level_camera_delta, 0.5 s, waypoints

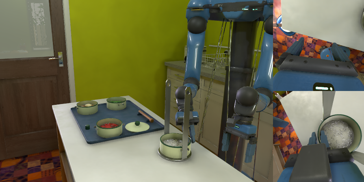R 227 472 917, 3 73 -69, -100 0 -4, 18. L 382 472 808, -12 99 -11, -49 4 87, 94. Base. Camera 533, 0 27 96, 100 0 0

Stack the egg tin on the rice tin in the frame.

R494462526500503500500 L500500500 B500500500
